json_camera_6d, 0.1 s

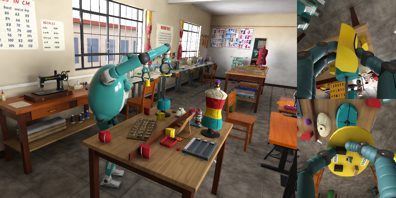R 164 -250 1919, 0 91 41, -93 -15 32, 31, tips 0 -26 145, 12 6 140, -12 39 147. L -22 -203 2252, 7 99 9, 86 -10 50, 29, tips 0 23 145, 12 -21 146, -12 -24 146. Base. Camera 1492, 5 -96 -27
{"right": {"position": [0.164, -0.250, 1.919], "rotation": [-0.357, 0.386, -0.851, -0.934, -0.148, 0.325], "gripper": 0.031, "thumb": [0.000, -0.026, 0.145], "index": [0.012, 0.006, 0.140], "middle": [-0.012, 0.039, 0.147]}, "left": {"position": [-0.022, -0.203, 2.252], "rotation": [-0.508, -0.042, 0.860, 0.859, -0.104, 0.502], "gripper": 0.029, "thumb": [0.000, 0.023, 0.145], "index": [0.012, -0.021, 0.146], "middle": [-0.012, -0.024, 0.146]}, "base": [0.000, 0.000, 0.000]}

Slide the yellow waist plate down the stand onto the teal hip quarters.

{"right": {"position": [0.163, -0.247, 1.920], "rotation": [-0.358, 0.384, -0.851, -0.934, -0.156, 0.322], "gripper": 0.016, "thumb": [0.000, 0.005, 0.130], "index": [0.012, 0.006, 0.140], "middle": [-0.012, -0.001, 0.135]}, "left": {"position": [-0.022, -0.204, 2.252], "rotation": [-0.508, -0.042, 0.860, 0.859, -0.104, 0.502], "gripper": 0.014, "thumb": [0.000, 0.008, 0.140], "index": [0.012, -0.011, 0.143], "middle": [-0.012, -0.010, 0.142]}, "base": [0.000, 0.000, 0.000]}
